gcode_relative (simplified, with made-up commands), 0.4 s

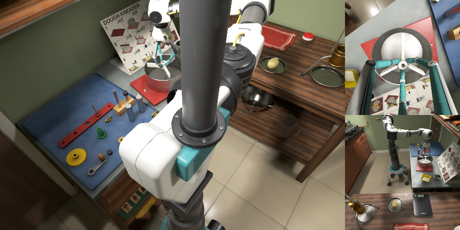R 476 -481 956, 2 1 -100, 88 48 2, 17, tips 0 -14 198, 13 8 199, -14 9 198. Base. Camera -143 191 1677, 42 -48 -78, -79 -61 -5

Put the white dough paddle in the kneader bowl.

G91 G1 X-0.8 Y0.2 Z-46.3 A0.6 B-0.1 C0.0 S3.0
